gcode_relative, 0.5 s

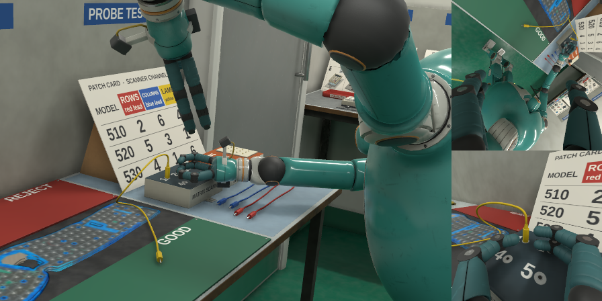R 649 13 76, 78 62 -4, 62 -78 8, 20, tips 0 -19 130, 12 18 130, -12 18 131. L 307 422 367, 10 -56 -82, 71 -54 45, 126, tips 0 75 145, 12 -74 147, -12 -74 147. Base. Camera -291 1177 542, 55 -79 -27, -81 -58 8

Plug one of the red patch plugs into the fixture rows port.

T1 G91 G1 X-20.5 Y-14.8 Z60.1 A-20.6 B-3.6 C-9.8 S19.8
